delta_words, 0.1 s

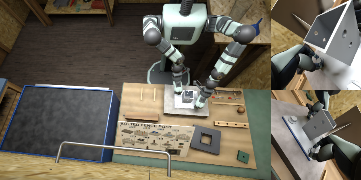R 208 1044 415, -1 100 1, 12 1 -99, 8, tips 13 26 104, 14 56 105, 5 36 57, -8 33 52. L 318 1044 308, 0 100 1, 43 -1 90, 8, tips 12 -25 105, 13 -55 105, 6 -36 56, -8 -34 50. Base. Camera 1136, -8 92 39, 100 9 0

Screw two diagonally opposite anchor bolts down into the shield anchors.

R down 1 ccw 23 tipright 1 close 8t501511497i501489497m500501503r500501502 L left 1 ccw 23 close 8t501488496i501510497m500499504r500500503 B500500500
